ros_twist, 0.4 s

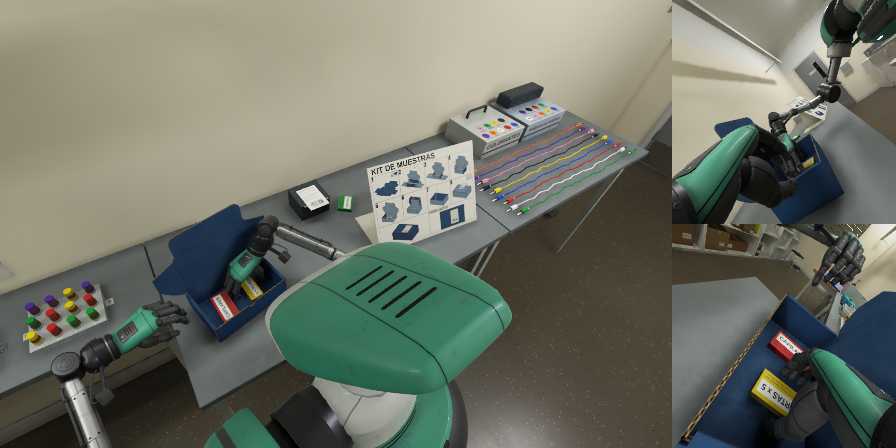R 534 -56 817, 1 0 -100, 4 100 0, 64, tips 15 6 124, 21 84 125, 4 86 125, -13 82 122, -28 97 106. L 488 164 931, 0 -67 -74, 2 74 -67, 26, tips 15 -26 124, 21 -67 125, 4 -67 125, -13 -68 122, -27 -70 109. Base. Camera -56 194 1752, 47 -50 -73, -70 -71 3

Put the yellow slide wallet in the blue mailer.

right_twist: {linear: {x: 0.000, y: 0.000, z: 0.000}, angular: {x: 0.00, y: 0.00, z: 0.00}}
right_gripper: {position: 0.047}
right_thumb: {thumb_x: 0.002, thumb_y: 0.032, thumb_z: -0.002}
right_index: {index_x: 0.000, index_y: -0.037, index_z: 0.000}
right_middle: {middle_x: 0.000, middle_y: -0.020, middle_z: -0.001}
right_ring: {ring_x: 0.000, ring_y: 0.000, ring_z: 0.000}
right_little: {little_x: 0.001, little_y: -0.025, little_z: 0.005}
left_twist: {linear: {x: 0.000, y: 0.000, z: 0.000}, angular: {x: 0.00, y: 0.00, z: 0.00}}
left_gripper: {position: 0.025}
left_thumb: {thumb_x: 0.000, thumb_y: 0.000, thumb_z: 0.000}
left_index: {index_x: 0.000, index_y: 0.000, index_z: 0.000}
left_middle: {middle_x: 0.000, middle_y: 0.000, middle_z: 0.000}
left_ring: {ring_x: 0.000, ring_y: 0.000, ring_z: 0.000}
left_little: {little_x: 0.000, little_y: 0.000, little_z: 0.000}
cmd_vel: {linear: {x: 0.000, y: 0.000}, angular: {z: 0.000}}
